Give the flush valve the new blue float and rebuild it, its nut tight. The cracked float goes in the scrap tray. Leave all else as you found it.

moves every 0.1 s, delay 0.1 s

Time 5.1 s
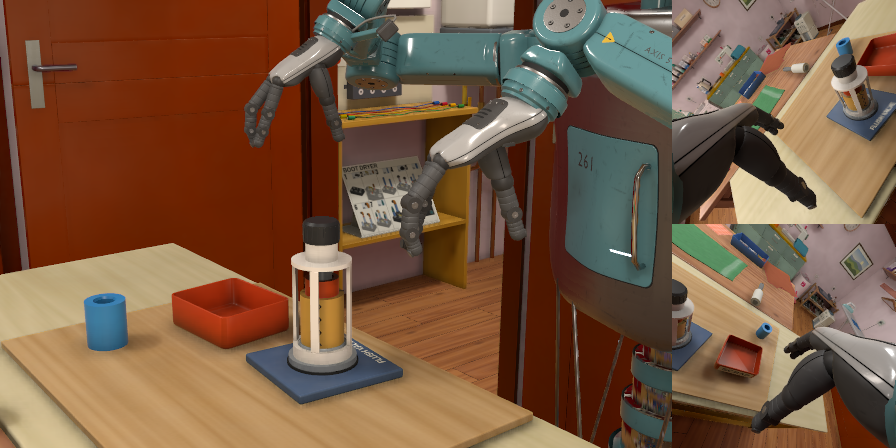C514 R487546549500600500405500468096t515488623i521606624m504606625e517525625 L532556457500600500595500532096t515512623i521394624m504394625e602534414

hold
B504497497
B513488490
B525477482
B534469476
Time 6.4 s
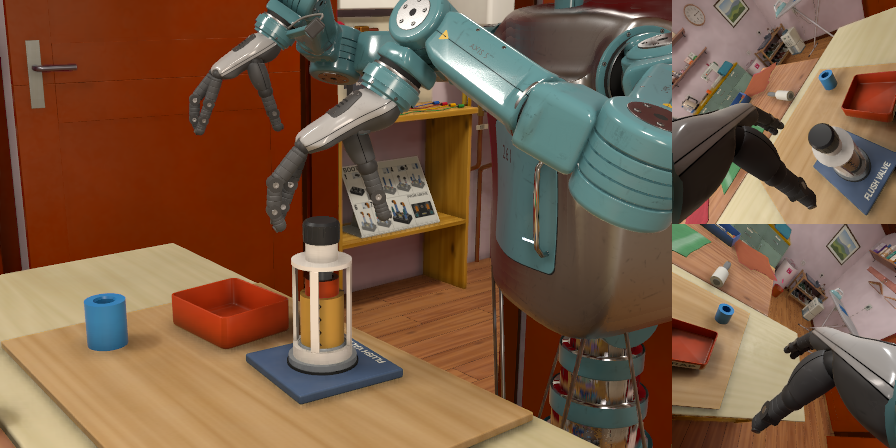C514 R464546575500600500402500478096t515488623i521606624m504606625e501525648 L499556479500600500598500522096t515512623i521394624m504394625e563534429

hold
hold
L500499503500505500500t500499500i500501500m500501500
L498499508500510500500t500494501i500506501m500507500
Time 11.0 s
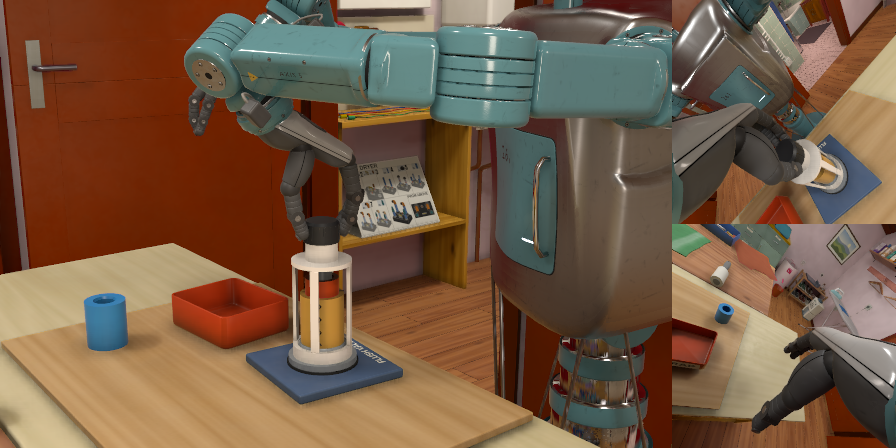C514 R463546575500600500402500478096t515488623i521606624m504606625e501525648 L496563490499600500411500455033t515477624i520429625m503429624e534517452

L500500502500493500500
L501500501500492500500
L501500501500492500500
L500500502500491500500
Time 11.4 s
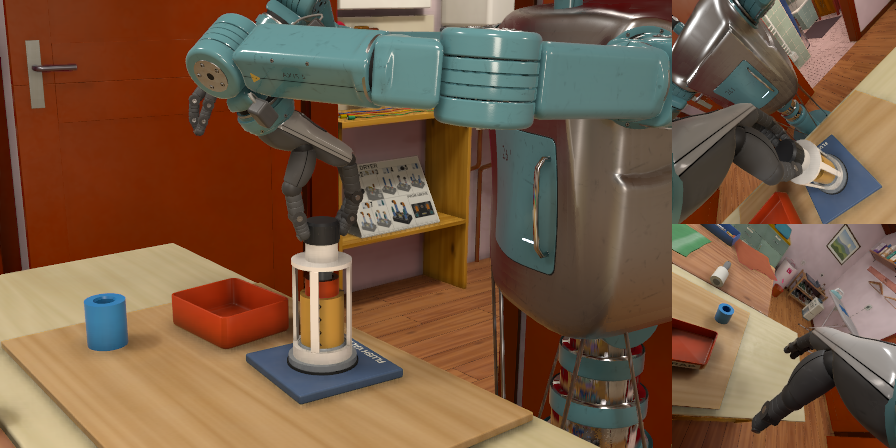C514 R464546575500600500402500478096t515488623i521606624m504606625e501525648 L496563490500600500415499447033t515477624i520429625m503429624e536518450

L500500502500489500500
L500500502501486500500
L500500501501480500500e513499486
L500500501501472500500
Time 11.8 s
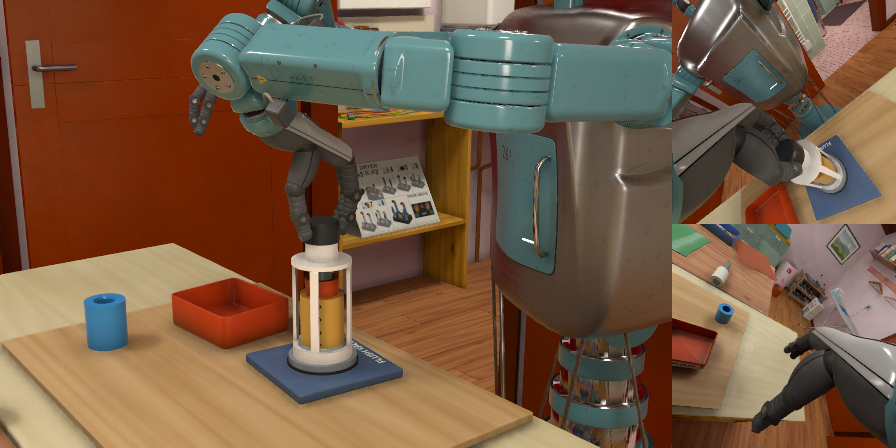C514 R464546575500600500402500478096t515488623i521606624m504606625e501525648 L496563491500600499424499435033t515477624i520429625m503429624e537518448

L500500502500462500500t502465487i500522493m501510497
L500500502500454500500t500472491i501518495m501508498e532498472
L500500501501450500500t500476493i501515496m501506498
L500500501501448500500t500475493m501507498
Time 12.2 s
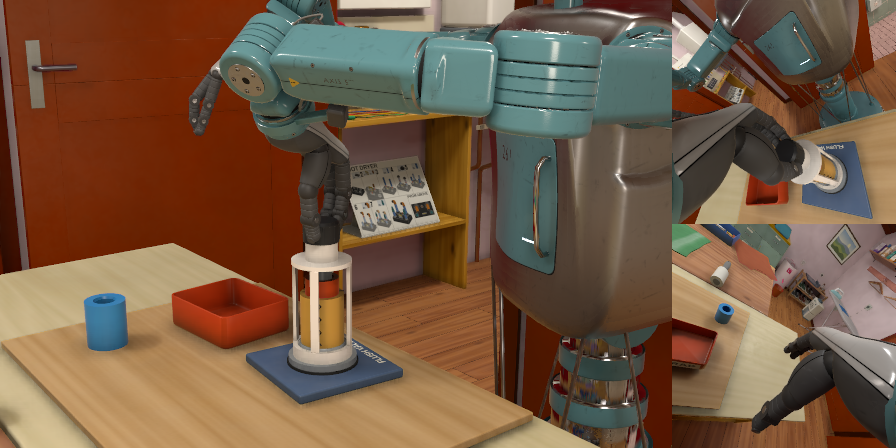C514 R464546575500600500402500478096t515488623i521606624m504606625e501525648 L496563491500600499465499406033t515477624i521429625m504429625e547517438

L499500501501447500500t502474492i499516496m501508498e537494478
L499500501501447500500
L499500501501450500500m500509498
L499500501501453500500t504472491i498517495m500510497
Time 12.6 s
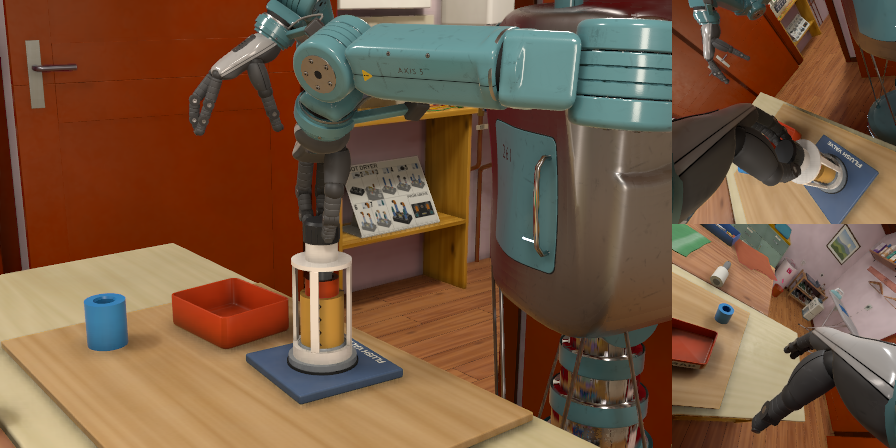C514 R464546575500600500402500478096t515488623i521606624m504606625e501525648 L497563491500600499547499412034t513477624i522429625m505428625e565514428

L499500500500455500500i498518495e510487498
L499500500500455500500t505472491
L498500500500455500500t505471491e494497504
L499500499500452500500
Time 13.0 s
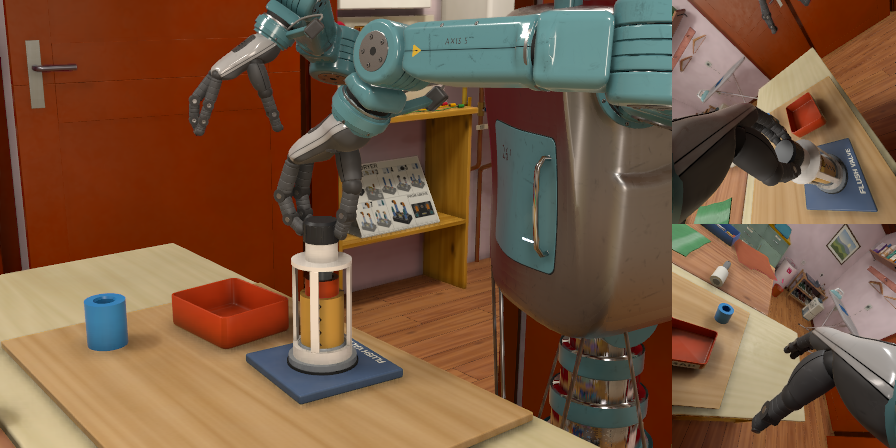C514 R463546576500600500402500478096t515488623i521606624m504606625e501525648 L497563492500600499587499450033t513477624i522429625m505428625e567510427

L499500499500449500500
L499500499500447500500
L499500499500447500500e460485528
L499500499500447500500e459482534
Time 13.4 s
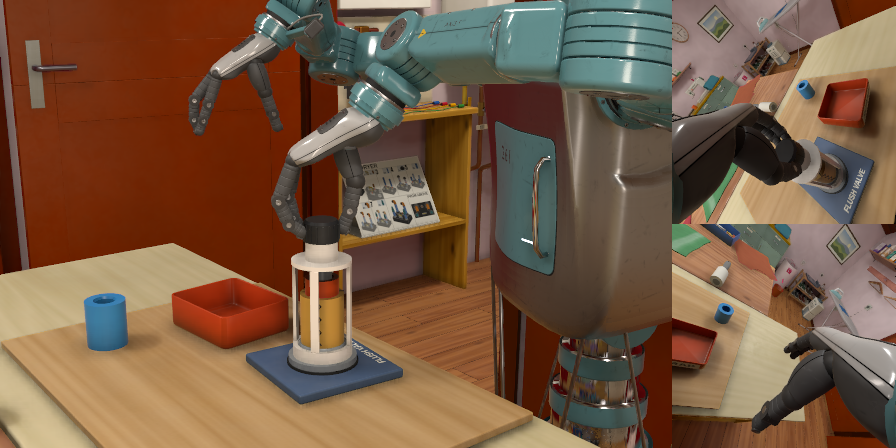C514 R463546575500600500402500478096t515488623i521606624m504606625e501525648 L496563492500600500598500519033t515477624i522429625m505428625e557508433

L499500499500447500500e461484536
L500500499500447500500e468478540
L500500499499448500500e475467544
L500500498499448500500t503472491e481467544
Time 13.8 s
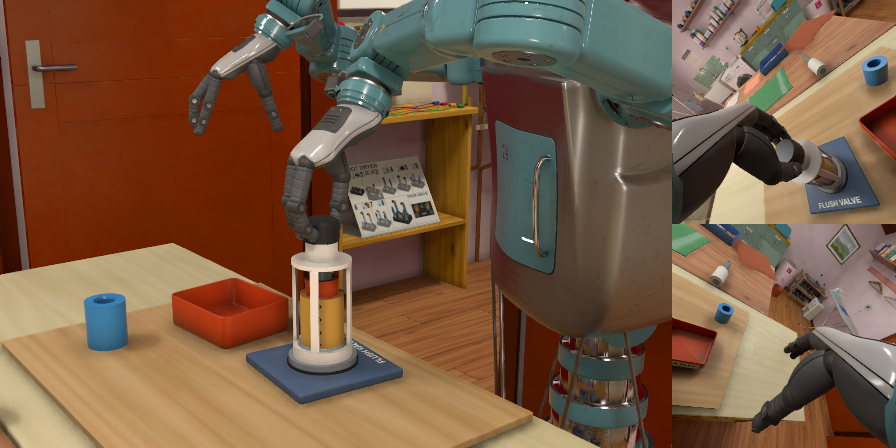C514 R463546575500600500402500478096t515488623i521606624m504606625e501525648 L496563492500600501558499581033t515477624i522429625m505428625e542501448

L501500498500448500500e485476540
L501500498500451500500e488484534
L501500499500458500500e491492525
L501500499500473500500
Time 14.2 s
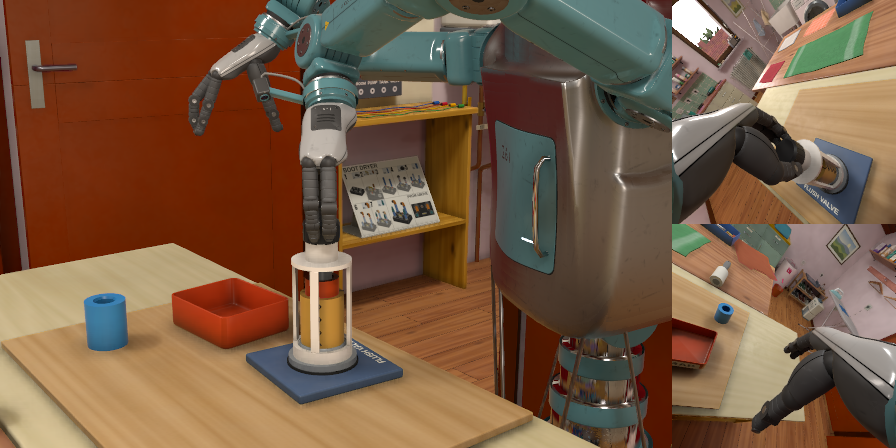C514 R463546575500600500402500478096t515488623i521606624m504606625e501525648 L495563491500600500489500599033t516477624i522429625m505428625e535490464

L501500499500489500500
hold
hold
hold
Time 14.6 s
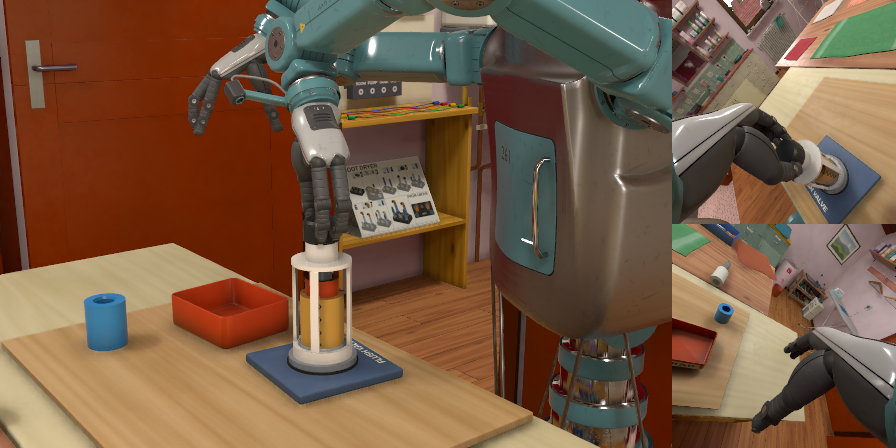C514 R463546575500600500402500478096t515488623i521606624m504606625e501525648 L495562491500600500465500594033t516477624i522429625m505428625e533490468

L500500500500500500500
hold
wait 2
L500500500500500500500
hold
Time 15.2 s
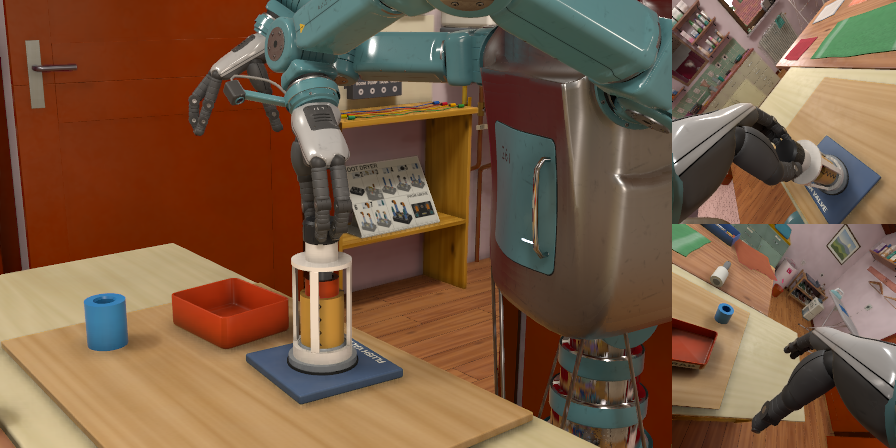C514 R463546575500600500402500478096t515488623i521606624m504606625e501525648 L495563491500600499465501594033t515477624i522429625m505428625e533490468

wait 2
L501500500500502500500t502478494i499515496m500507498
L502500499500503500500t501491498i500506499m500503499
L502500499501503500500t500501500i500499500m500499500
L501500500500504500500
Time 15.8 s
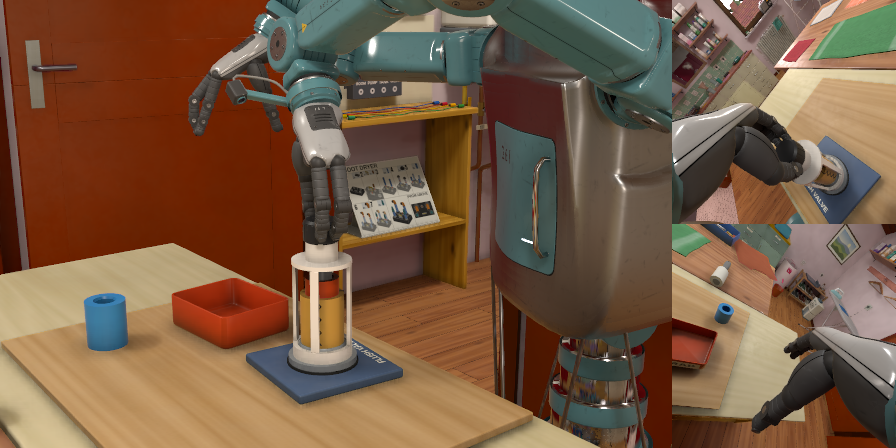C514 R463546575500600500402500478096t515488623i521606624m504606625e501525648 L496562491500600500467500595036t516479624i522428625m505428625e534490467

L501500500500506500500t499500500i500498500m500498500
L501500500500510500500t499501500i500498500m500497500
L501500500500522500500t499505500i500495500m500495500
L500500500500535500500t499507500i500494500m500494500
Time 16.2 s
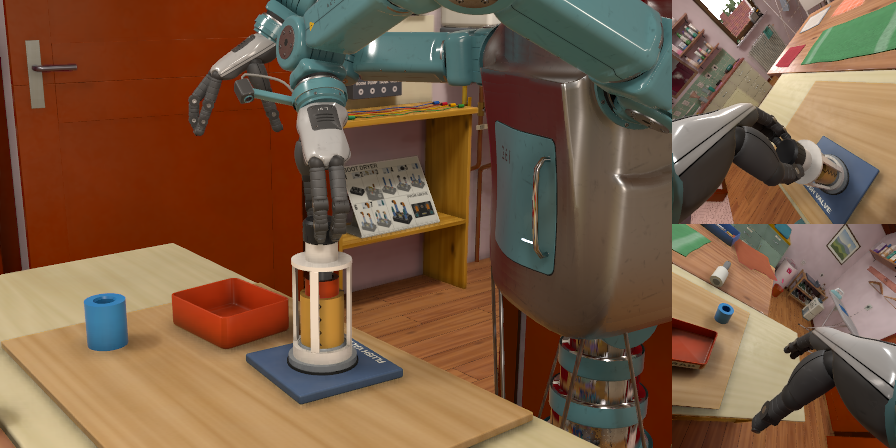C514 R463546575500600500402500478096t515488623i521606624m504606625e501525648 L496563491500600500479500598040t516481625i522426625m505425625e534489467

L500500500500546500500i499496500m500496501e517491480
L500500501500552500500t500502500m500498500
L500500501500555500500
L500500501500556500500t500499500e532502460
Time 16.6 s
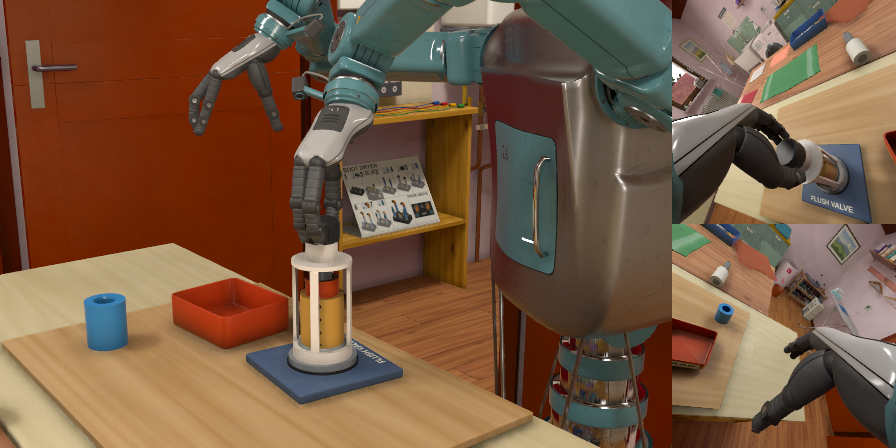C514 R464546575500600500402500478096t515488623i521606624m504606625e501525648 L496563491500600500545500589051t515487624i521421625m505421625e541486459

L501500500500556500500
L501500500500556500500
L501500500500556500500e541518460
L501500499500555499500
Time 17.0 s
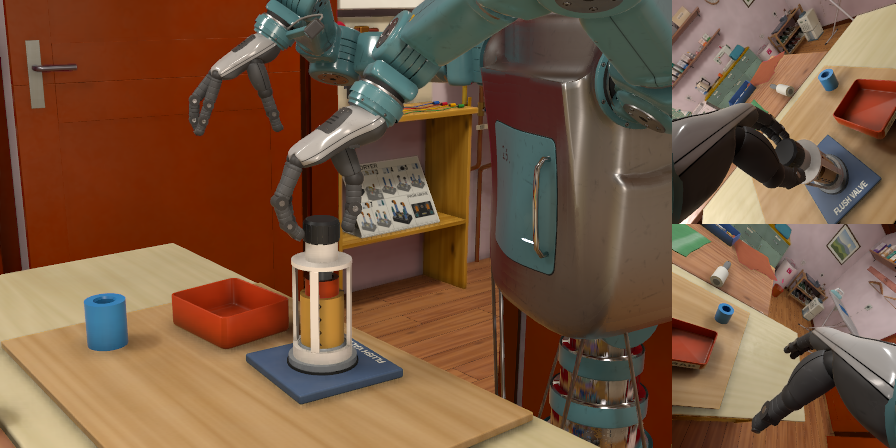C514 R464546575500600500402500478096t515488623i521606624m504606625e501525648 L496563492500600500596500529050t515486624i521421625m505420625e555490442

L500499499500549500500
L500500499501543500500
L500501499500540500500
L499500499500539500500e504520491
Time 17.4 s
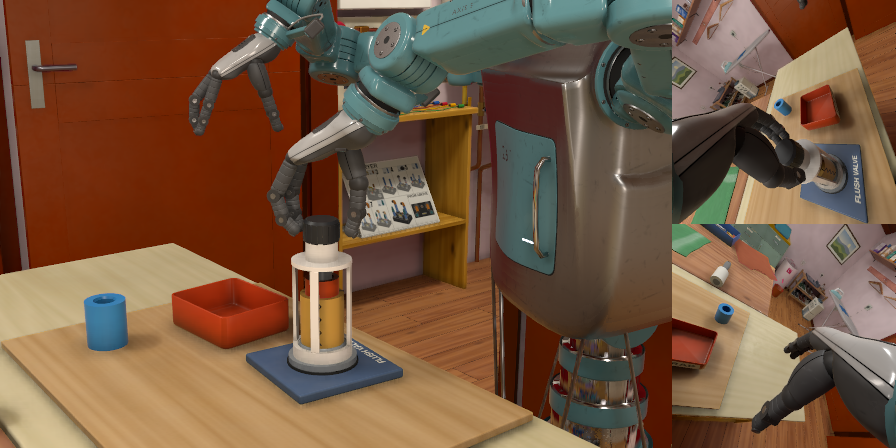C514 R464546575500600500402500478096t515488623i521606624m504606625e501525648 L497563492500600500593500462050t515486624i521421625m505420625e567497431

L499499500500539500500e496531492
Re500501500 L500500499500541500500e490536495
L501501499500546500500
L501500499500550500500
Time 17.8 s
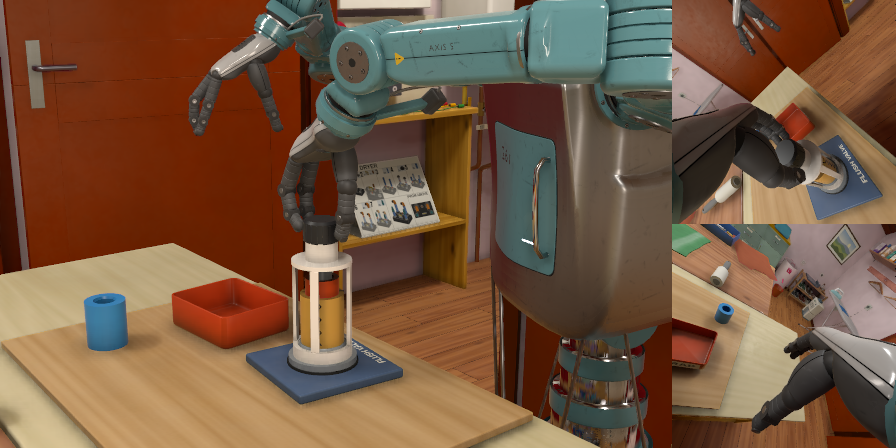C514 R463546575500600500402500478096t515488623i521606624m504606625e501525648 L496562491500600500557500418050t515486624i521421625m505420625e566508428

L500500500500554500500
L499500500500556500500
L500501500500557500500
L500501500500557500500e458502533
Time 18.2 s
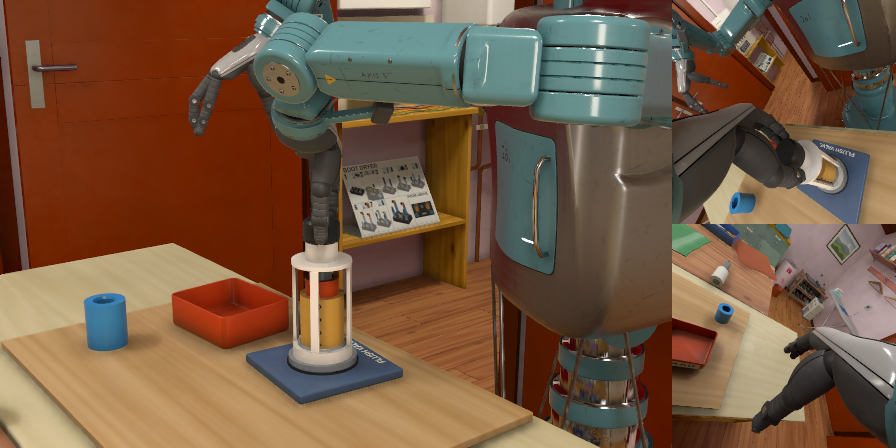C514 R463546575500600500402500478096t515488623i521606624m504606625e501525648 L496562491500600500474500404050t515486624i521421625m505420625e549516437

L500500500499556500500
L499500500499556501500t500498500i500502500m500502500e465494537
L499500500499556501500t500494499i500504499m500501500
L499500499498554501500t500498500i500501500m500502500e477485534
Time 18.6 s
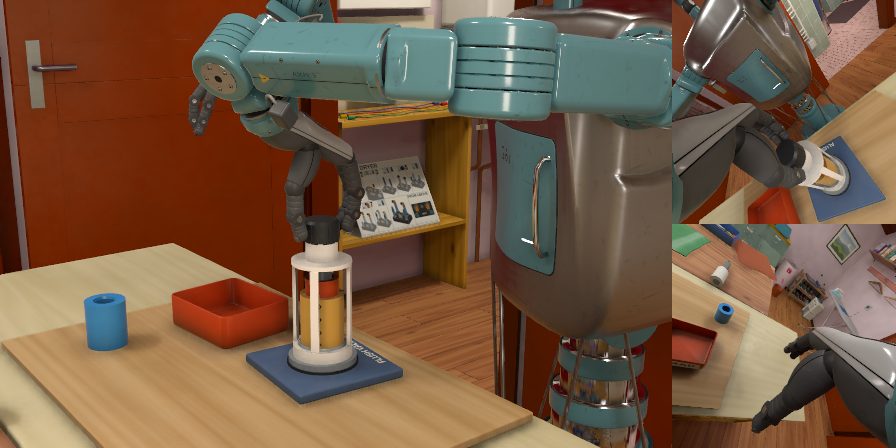C514 R463546575500600500402500478096t515488623i521606624m504606625e501525648 L496563491500600502417501444048t515485624i521422625m505421625e538515448

L499500500498544500500t500494500i500504500m500502500e486478528
L499499499498531500500t500498500i500502500m500503500e492479520
L500500499499516500500t500496500i500505500m500507500
L500500499499502500500t499501500i500505500m500504500
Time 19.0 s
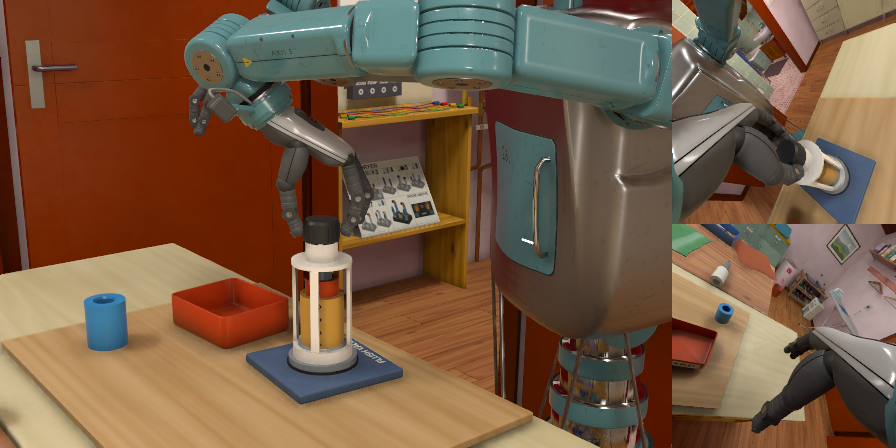C514 R463546575500600500402500478096t515488623i521606624m504606625e501525648 L496563491500600500400500496041t516481624i521426625m505424625e531509459

L500500500500487501500m500504500
L500500501500474501500i500499500m500504500e508499488
L501500500500460500500t500499500i500501500m500499500
L500500500500449500500t501483497i500511498m500504499e521500471
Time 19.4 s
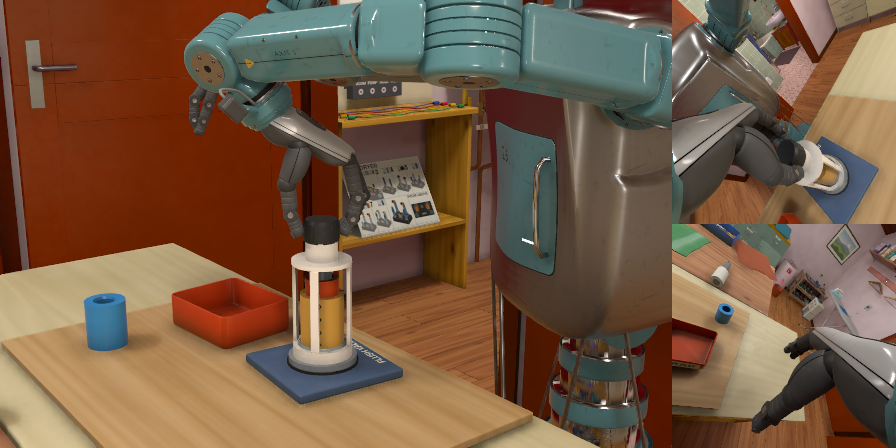C514 R464546575500600500402500478096t515488623i521606624m504606625e501525648 L496562491500600500404500472039t515482624i521428625m505429625e532508457

L500500500500443500500t502470492i499519495m500508497
L501500500500442500500t504461486i499526491m500512496e535496463
L501500500501442500500m500512496
L501499500501443501500t506462486i499527491m500513496e543492466
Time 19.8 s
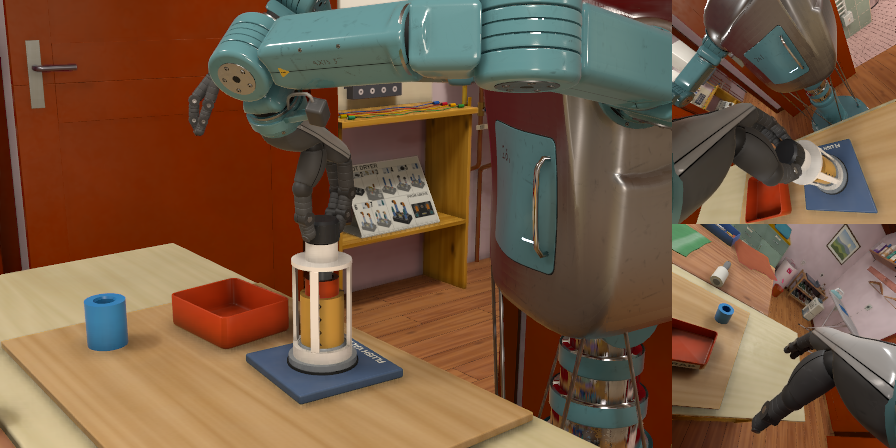C514 R463546575500600500402500478096t515488623i521606624m504606625e501525648 L496563491500600499453499412033t513478624i521430625m504430625e543508444

L500500500500443501500
L500500500500444500500t506465487i499525491m500512496e540487479
L500500500501448501500t505469490i499522493m500511497
L501500500500453501500t504472491i499520494m501509497e527476495
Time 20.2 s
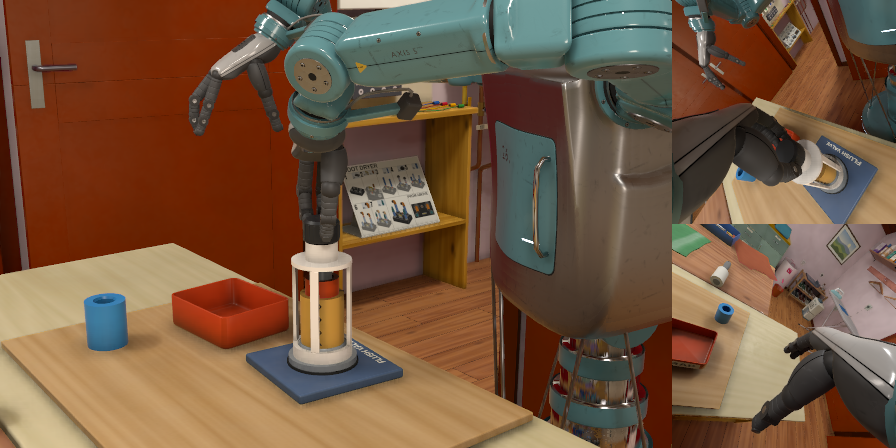C514 R464546575500600500402500478096t515488623i521606624m504606625e501525648 L496562491501600499532499405033t514478624i522430625m504430625e559504433

L501500500500457500500t504476493i499517495m501508497
L501500500500462500500t503478495i499516496m501508498
L501500500500465500500t503479495m500507498e506481506
L501500500499466500500e501492503
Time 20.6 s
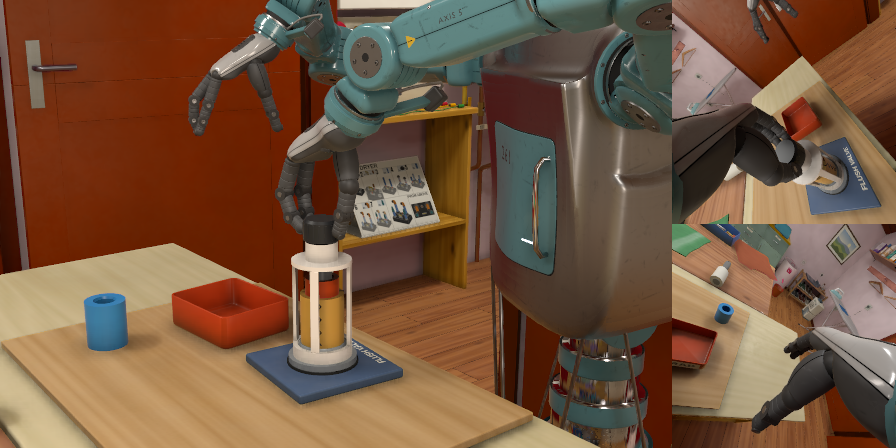C514 R463546575500600500402500478096t515488623i521606624m504606625e501525648 L496562491500600500579500439034t514478624i522429626m504429625e568494433

L501501500499464500500t504480495e495504500
L501500500499461500500t504478494i499517495m500508497e487511501
L500500500499456501500t505475493i499520494m500510497e479509505
L500500500499450501500t505473492i499521494
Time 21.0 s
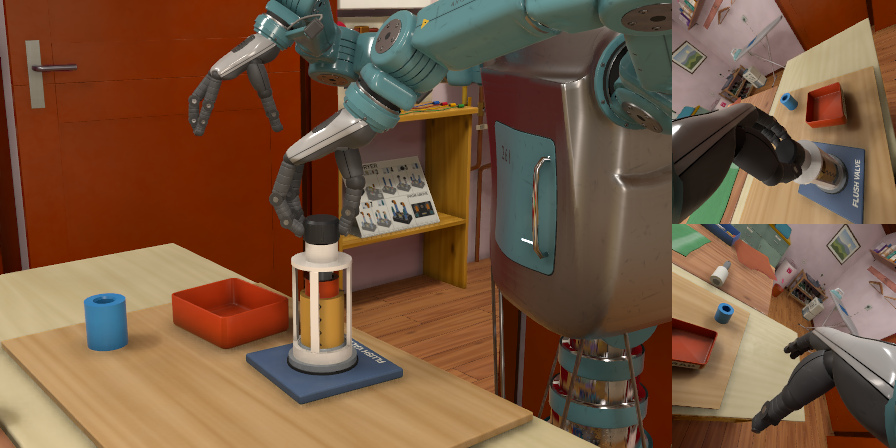C514 R463546575500600500402500478096t515488623i521606624m504606625e501525648 L496562492501600500599499488034t514478624i522429626m504429625e566494433

L500500500499445500500t504472491i499522493
L500500500499442500500e458480541
L500500500499442500500
L500500500499442500500
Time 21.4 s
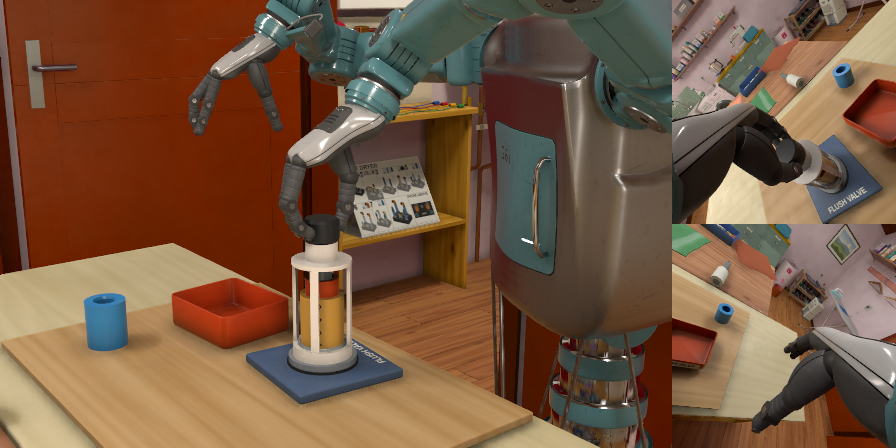C514 R463546575500600500402500478096t515488623i521606624m504606625e501525648 L496562491500600501578499562033t515478624i522429625m504430625e552490444

L500500500499442500500e468494544
L500500499499442500500t503474492i498520494
L500499500499445500500e479502531
L500499500499453499500t503474493
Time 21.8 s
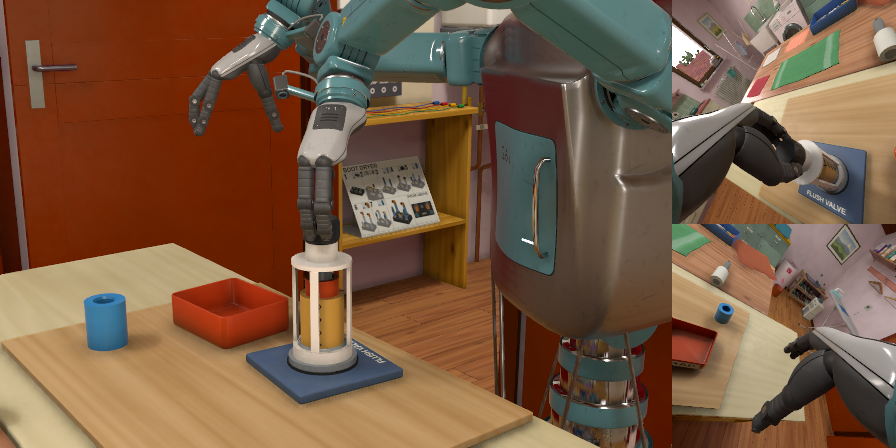C514 R463546575500600500402500478096t515488623i521606624m504606625e501525648 L496562491499600500507500600033t515478624i521429625m504430625e539488461

L501500500499465499500e490501518
L501500500500481500500m501508498
Lt502476494i500518495m501507498
Lt501481495i500515496m501506498
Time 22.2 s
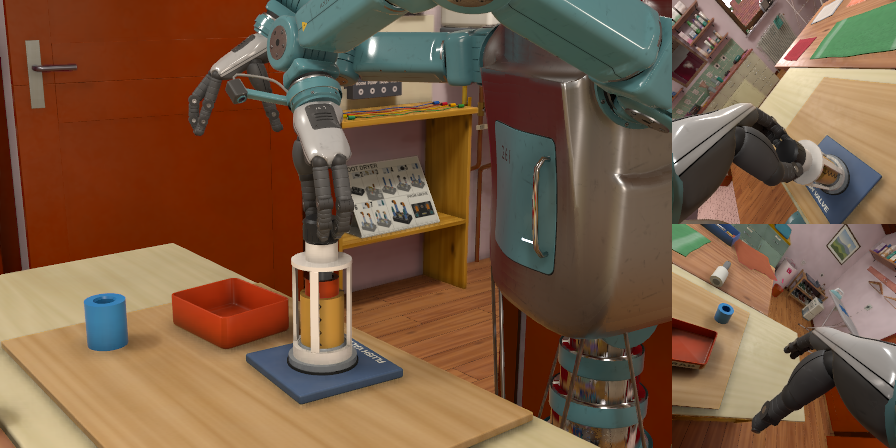C514 R463546575500600500402500478096t515488623i521606624m504606625e501525648 L496562491500600500465500594034t516479624i521429625m504430625e534489468

Lm500505498
Lt500485497i499512498m500504499
L500500500500501500500t500494499i500505499m500502499
L500500500500502500500t500501500i500500499m501500500
L500500500500503500500t500501500i500499500m500499500
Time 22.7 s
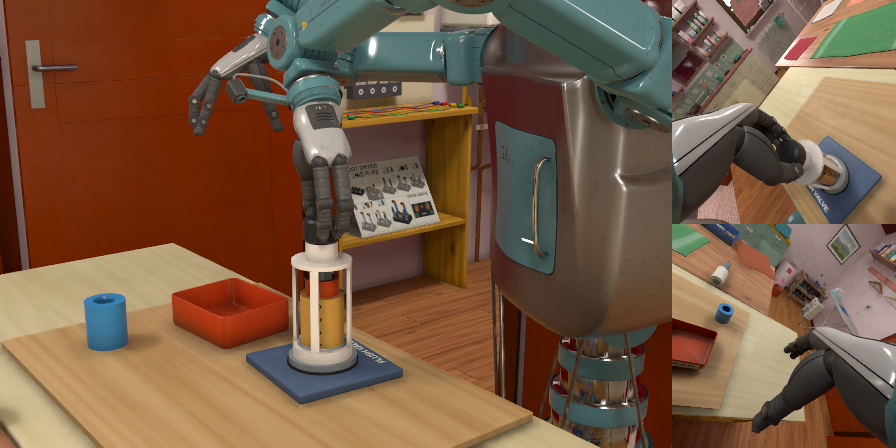C514 R463546575500600500402500478096t515488623i521606624m504606625e501525648 L496562491500600500466500594035t516480624i521429626m504430625e534489468

L500500500500503500500t500501500i500498500m500498500
L500500501500505500500t500502500i500498500m500498500
L500500501500509500500t500504500i500496500m500495500
L500500500500520500500t499506500i500494500m500493500
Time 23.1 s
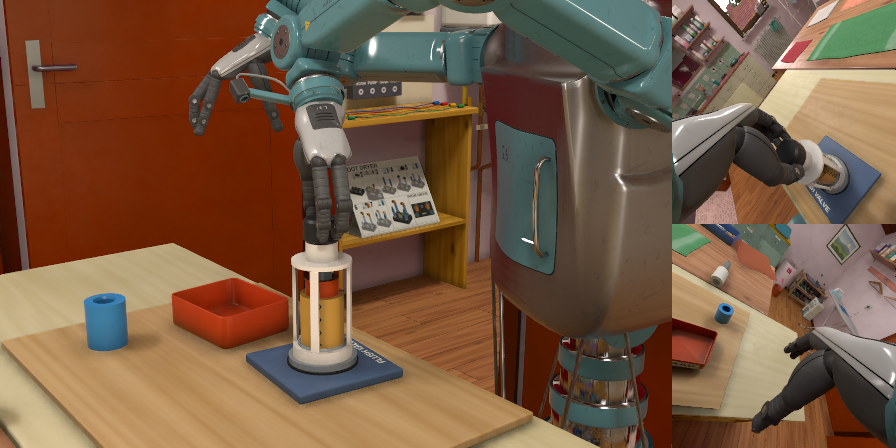C514 R463546575500600500402500478096t515488623i521606624m504606625e501525648 L496562491500600500470500596039t516481624i521426625m504428625e534489467

L500500500500533500500t499504500
L500499500500544500500e516491482
L500500501500551500500
L500500500500555500500t500499500e526496468
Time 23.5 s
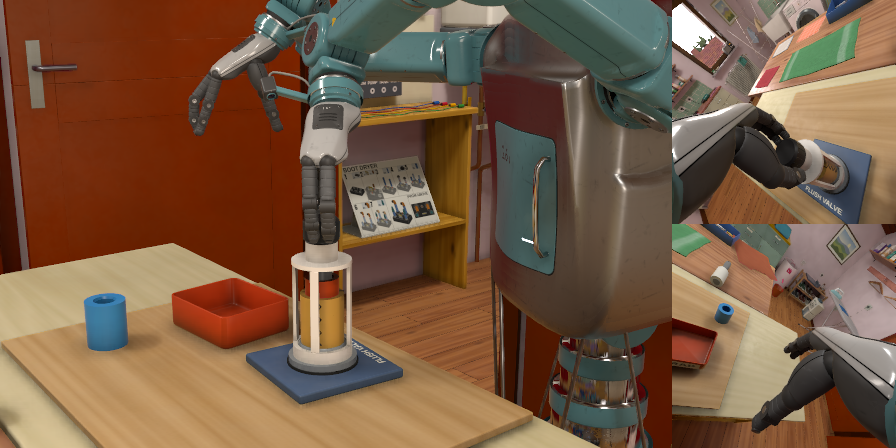C514 R463546575500600500402500478096t515488623i521606624m504606625e501525648 L496562491500600500513500599050t515486624i521421625m504421625e538486463

L501500500500556500500
L501500500500556500500e535507458
L501500501500555500500
L501500500500556500500e540518460
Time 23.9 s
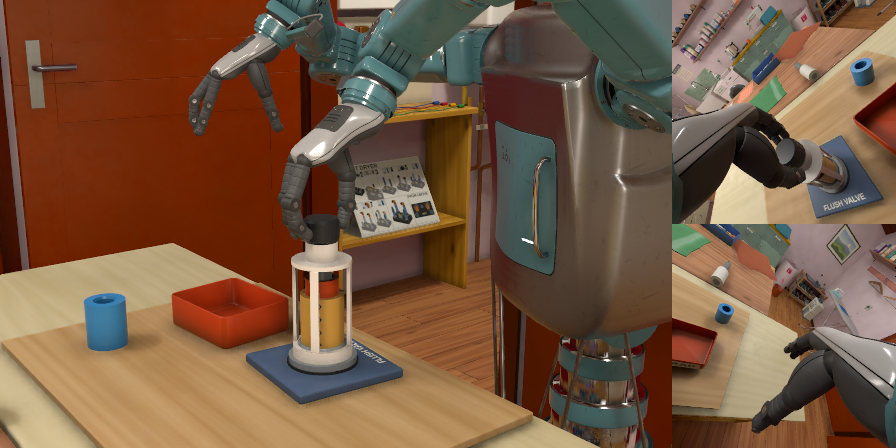C514 R463546575500600500402500478096t515488623i521606624m504606625e501525648 L496562491500600500580500560050t515486624i521421625m504421625e550487448

L501500499500556500500
L500500499500551500500
L500500499501544499500
L500500500501540499500
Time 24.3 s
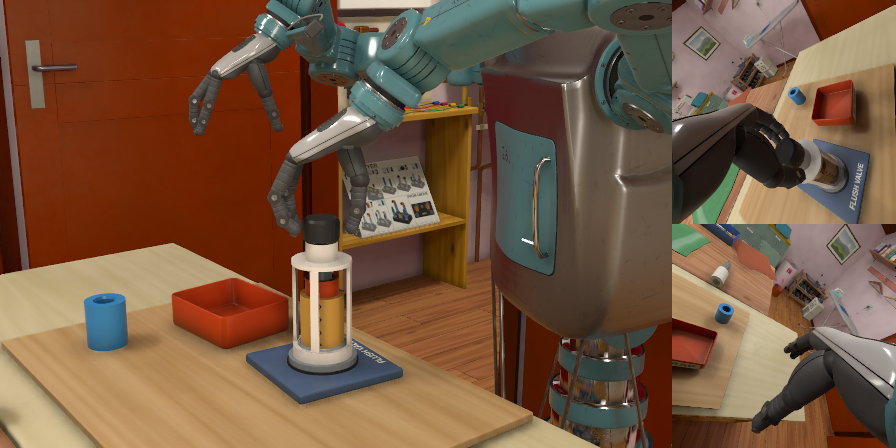C514 R464546575500600500402500478096t515488623i521606624m504606625e501525648 L496562492500600499599500486050t515486624i521421625m504421625e565495433

L499500500500539500500e505520490
L499500499500539501500e497529492
L500500499500540501500e491536493
L500500499500545500500e484534499
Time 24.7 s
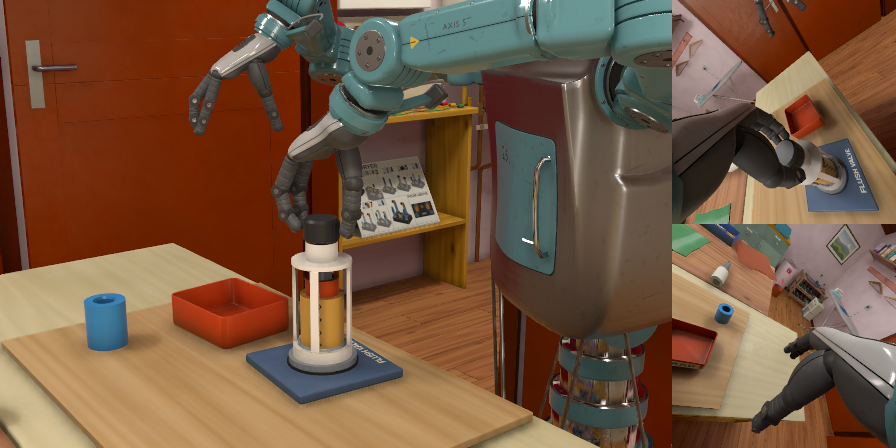C514 R464546575500600500402500478096t515488623i521606624m504606625e501525648 L496562492500600500576500435050t515486624i521421625m504421625e568503429

L501501499500550500500
L500500500500553500500
L500500500500555500500
L500500500500556500500e459503527
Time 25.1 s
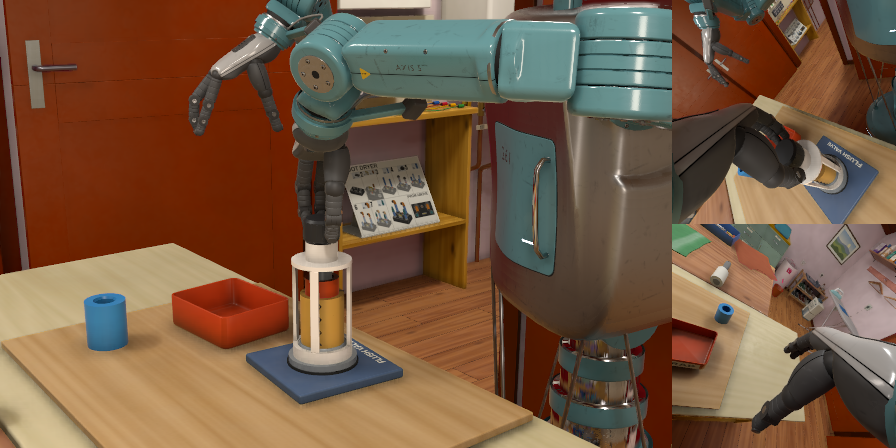C514 R463546575500600500402500478096t515488623i521606624m504606625e501525648 L497562491500600500518500402050t515486624i521421625m504421625e559514431

L500501500500557500500
L499500500499557500500e461496536
L499501500499557500500t500498500i500502500m500502500
L499500499499556501500t500495500i500503500m500501500e468495537
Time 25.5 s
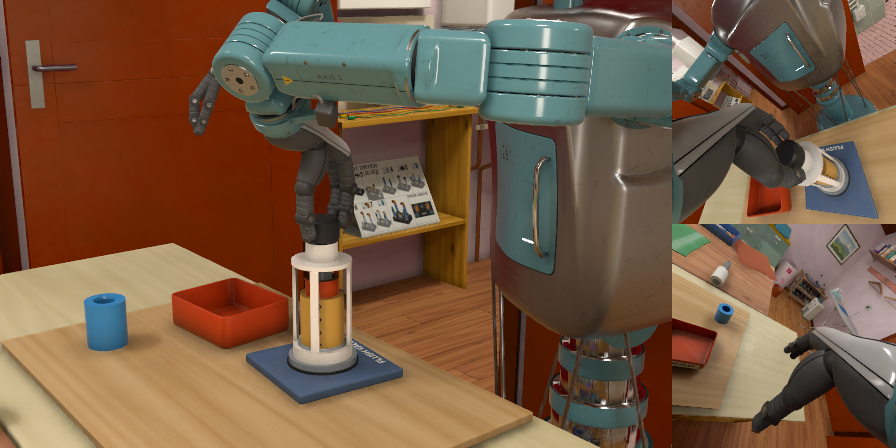C514 R464546575500600500402500478096t515488623i521606624m504606625e501525648 L497562491500600501441501419050t515486624i521421625m504421625e542515443

L500500499499555501500t500499500i500502500m500501500e476487534
L499499499498546501500e484478529
L499499500498534500500t500498500i500502500m500502500e491479522
L500500500499518500500t500496500i500505500m500508500
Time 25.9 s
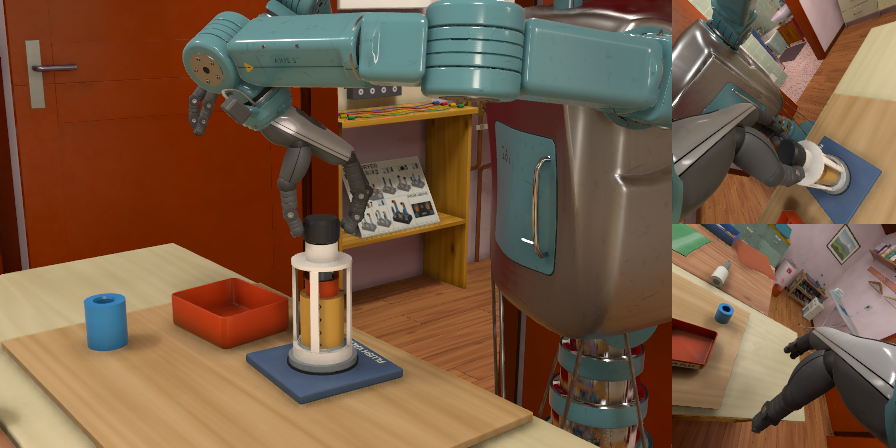C514 R464546575500600500402500478096t515488623i521606624m504606625e501525648 L496562491500600501401500487046t515484624i521423625m504422625e531509459

L500500499499504501500i500505500m500507500
L500501499499490501500t499500500i500505500
L500500500500478500500i500505500m500504500e507499490
L500500500500463500500t501487498i499508499m500504499
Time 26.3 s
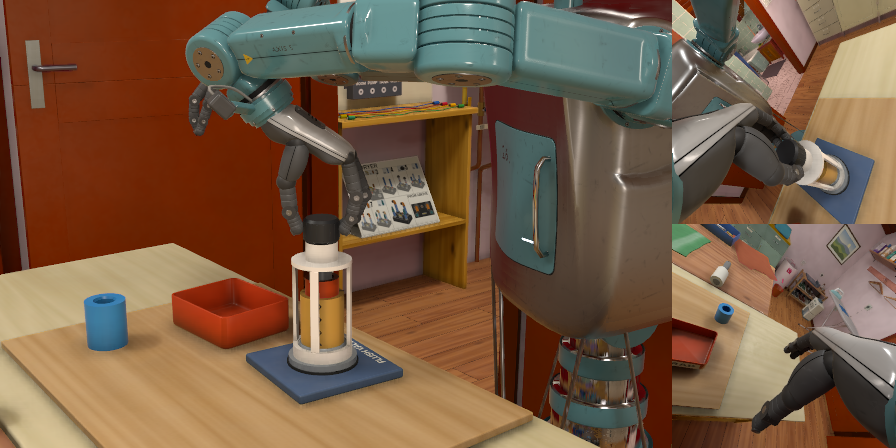C514 R463546575500600500402500478096t515488623i521606624m504606625e501525648 L496562491500600500400500492038t515481624i521428626m504428625e531508459

L500500499500450500500t503471492i499516495m500508497e520499472
L500500499500443500500t504460486i499524491m500513495
L501500500500442500500t504463486e535497462
L501500500500442501500t505462486i499526491m501515495
